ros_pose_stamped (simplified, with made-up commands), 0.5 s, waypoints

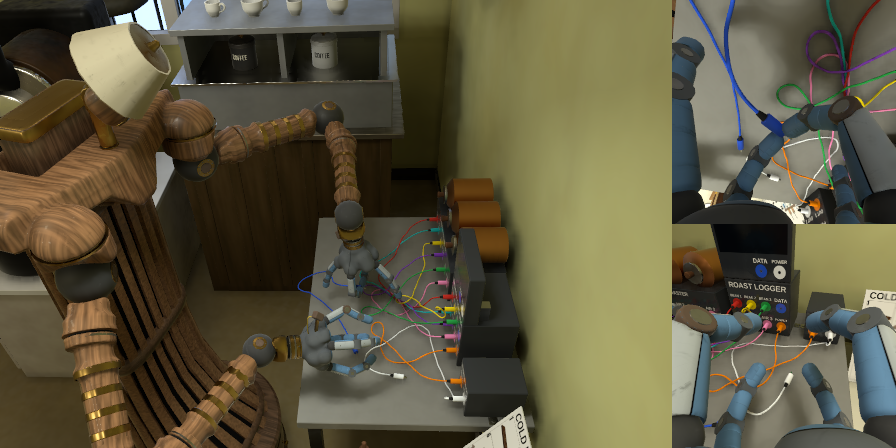R 661 -4 184, 85 51 -16, 27 -66 -70, 76, tips 0 -48 179, 48 0 179, 0 48 179, -48 0 179. L 572 234 105, 11 0 -99, 3 100 0, 5, tips 0 11 161, 117 0 177, 0 -14 162, -115 0 177. Base. Camera 915 -870 1328, -27 72 -64, 95 31 -5
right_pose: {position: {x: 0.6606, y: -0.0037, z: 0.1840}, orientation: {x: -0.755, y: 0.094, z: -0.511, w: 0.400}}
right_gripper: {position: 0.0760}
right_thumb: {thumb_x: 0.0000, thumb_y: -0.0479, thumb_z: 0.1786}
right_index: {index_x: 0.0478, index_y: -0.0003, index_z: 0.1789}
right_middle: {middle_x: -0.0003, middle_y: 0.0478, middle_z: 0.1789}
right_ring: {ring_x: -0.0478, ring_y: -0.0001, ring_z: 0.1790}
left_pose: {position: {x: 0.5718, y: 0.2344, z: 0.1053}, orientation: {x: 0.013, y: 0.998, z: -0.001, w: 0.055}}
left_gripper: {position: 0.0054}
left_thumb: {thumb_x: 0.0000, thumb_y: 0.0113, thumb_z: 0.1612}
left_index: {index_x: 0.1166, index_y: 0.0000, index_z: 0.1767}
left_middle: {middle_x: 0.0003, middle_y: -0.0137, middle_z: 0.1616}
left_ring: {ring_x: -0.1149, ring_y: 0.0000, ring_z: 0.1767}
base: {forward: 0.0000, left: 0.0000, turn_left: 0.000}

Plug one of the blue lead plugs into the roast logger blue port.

right_pose: {position: {x: 0.5913, y: 0.0569, z: 0.1248}, orientation: {x: -0.736, y: -0.060, z: -0.432, w: 0.518}}
right_gripper: {position: 0.0768}
right_thumb: {thumb_x: 0.0000, thumb_y: -0.0482, thumb_z: 0.1789}
right_index: {index_x: 0.0481, index_y: -0.0003, index_z: 0.1790}
right_middle: {middle_x: -0.0003, middle_y: 0.0481, middle_z: 0.1790}
right_ring: {ring_x: -0.0489, ring_y: 0.0002, ring_z: 0.1792}
left_pose: {position: {x: 0.5966, y: 0.2418, z: 0.1271}, orientation: {x: -0.320, y: 0.943, z: 0.027, w: 0.082}}
left_gripper: {position: 0.0000}
left_thumb: {thumb_x: 0.0000, thumb_y: -0.0104, thumb_z: 0.1403}
left_index: {index_x: 0.1164, index_y: 0.0000, index_z: 0.1768}
left_middle: {middle_x: 0.0003, middle_y: 0.0204, middle_z: 0.1265}
left_ring: {ring_x: -0.1150, ring_y: 0.0000, ring_z: 0.1767}
